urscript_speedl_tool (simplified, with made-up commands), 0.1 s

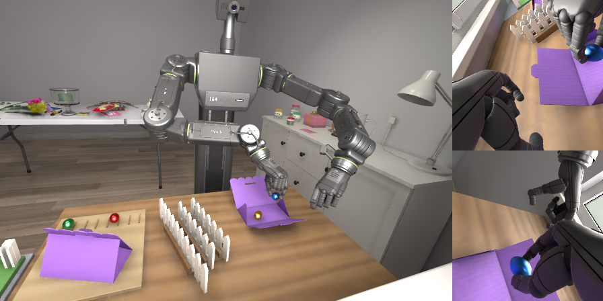R 181 347 571, 5 98 -21, 80 -17 -57, 11, tips 13 22 104, 13 55 105, 6 37 52, -8 35 47, -18 35 43. L 286 338 508, -4 100 5, 73 0 68, 31, tips 12 -9 91, 13 -69 91, 5 -37 62, -9 -33 56, -18 -33 50. Base. Camera 424, 2 35 94, 100 -7 0

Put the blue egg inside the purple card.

right: speedl(in_tool([0.000, 0.000, 0.000, 0.00, 0.00, 0.00]), a=5)
right: rq_move(255)
right: set_thumb([0.000, 0.000, 0.000])
right: set_index([0.000, 0.000, 0.000])
right: set_middle([0.000, 0.000, 0.000])
right: set_ring([0.000, 0.000, 0.000])
right: set_little([0.000, 0.000, 0.000])
left: speedl(in_tool([0.000, 0.000, 0.000, 0.00, 0.00, 0.00]), a=5)
left: rq_move(157)
left: set_thumb([0.000, 0.000, 0.000])
left: set_index([0.000, 0.000, 0.000])
left: set_middle([0.000, 0.000, 0.000])
left: set_ring([0.000, 0.000, 0.000])
left: set_little([0.000, 0.000, 0.000])
set_base([0.000, 0.000, 0.00])
